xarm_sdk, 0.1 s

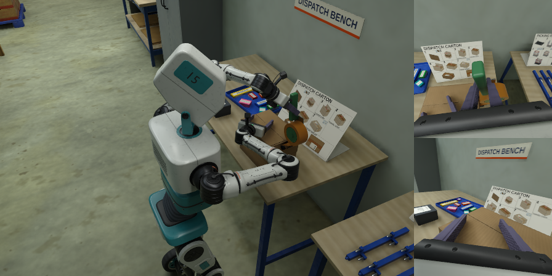R 541 168 1078, 81 54 -25, 55 -83 0, 96. L 561 -35 1248, 71 -8 -70, 1 -99 12, 22. Base. Camera -279 -928 2074, 32 70 -64, 90 -44 -3
right.set_servo_cartesian([540.7, 167.7, 1077.7, -180.0, -75.5, 33.7])
right.set_gripper_position(639)
left.set_servo_cartesian([561.4, -35.4, 1248.4, 170.0, -44.6, 7.7])
left.set_gripper_position(146)
base.move(0.0, 0.0, 0.0)

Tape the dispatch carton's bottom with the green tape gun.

right.set_servo_cartesian([540.8, 167.6, 1062.0, -179.2, -72.9, 32.9])
left.set_servo_cartesian([563.3, -28.7, 1262.8, 171.3, -44.8, 7.0])
left.set_gripper_position(2)
